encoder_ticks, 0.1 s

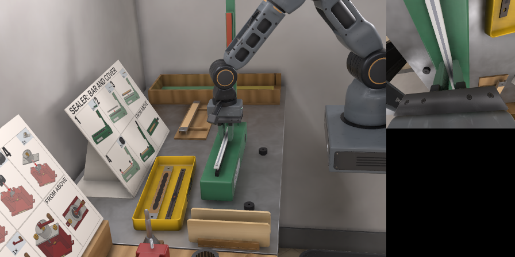R joints -19 29 110 0 41 -71, 469 138 943, -1 0 -100, 100 -1 -1, 13. Torso joints 542. Base. Camera 271 1387 1559, 21 -88 -42, -98 -20 -8
1837,2381,3295,2052,2520,1239,13,542,0,0,2048

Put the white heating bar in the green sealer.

1838,2389,3296,2052,2512,1239,0,542,0,0,2048
